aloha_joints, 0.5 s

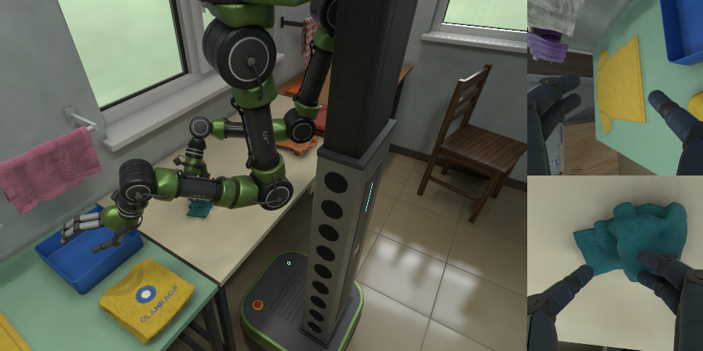R joints -43 8 93 36 -79 119, 377 150 224, -1 3 -100, 24 -97 -3, 45, tips 0 -31 146, 12 31 147, -12 30 147. L joints 58 -15 134 10 -96 2, 333 562 387, 57 69 -44, -14 -45 -88, 70, tips 0 44 146, 12 -44 147, -12 -43 147. Torso joints 658. Base. Camera -326 715 979, 46 -64 -62, -82 -57 -3
[1.019, -0.266, 2.346, 0.173, -1.672, 0.027, 0.56, 0.000, 0.044, 0.146, 0.012, -0.044, 0.147, -0.012, -0.043, 0.147, -0.753, 0.132, 1.624, 0.631, -1.383, 2.083, 0.35, 0.000, -0.031, 0.146, 0.012, 0.031, 0.147, -0.012, 0.030, 0.147, 0.658, 0.000, 0.000, 0.000]

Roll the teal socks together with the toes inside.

[1.019, -0.266, 2.347, 0.173, -1.672, 0.027, 0.56, 0.000, 0.044, 0.145, 0.012, -0.044, 0.147, -0.012, -0.044, 0.147, -0.659, 0.077, 1.688, 0.746, -1.406, 2.001, 0.38, 0.000, -0.033, 0.146, 0.012, 0.032, 0.147, -0.012, 0.031, 0.147, 0.658, 0.000, 0.000, 0.000]
